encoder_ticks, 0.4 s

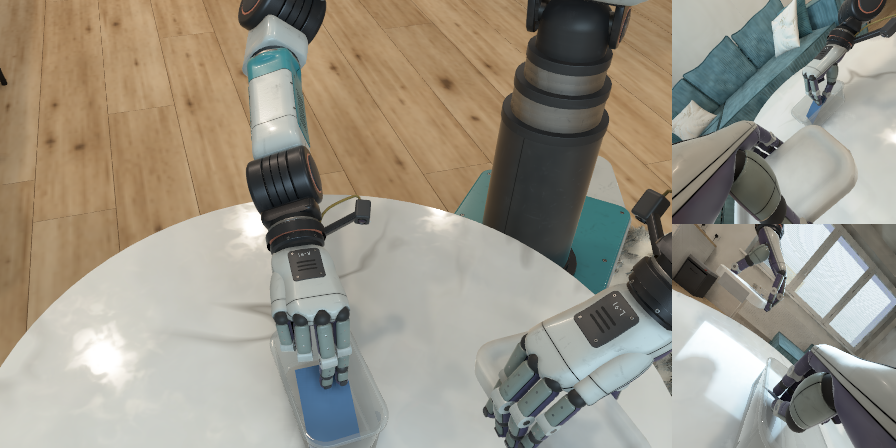R joints 33 33 -45 88 57 -17 -21, 585 -72 501, 35 31 -89, 66 59 46, 0, tips 15 39 122, 23 55 121, 6 51 123, -8 28 65, -17 31 56. L joints 70 49 -77 96 68 -43 -2, 577 143 582, 0 0 -100, -67 74 0, 93, tips 15 10 121, 21 -99 120, 4 -96 124, -13 -95 120, -28 -93 102. Torso joints 169. Camera 996 154 1097, -68 -37 -64, -48 88 0
2423,2428,1536,3049,2691,1854,1809,0,15,39,122,23,55,121,6,51,123,-8,28,65,-17,31,56,2844,2609,1175,3146,2826,1561,2026,93,15,10,121,21,-99,120,4,-96,124,-13,-95,120,-28,-93,102,169

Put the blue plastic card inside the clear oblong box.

2422,2428,1536,3048,2689,1852,1810,2,15,39,122,23,58,121,6,52,123,-8,29,65,-16,31,57,2844,2609,1175,3146,2826,1561,2026,78,13,-25,122,21,-88,122,5,-81,124,-12,-86,121,-28,-93,102,169
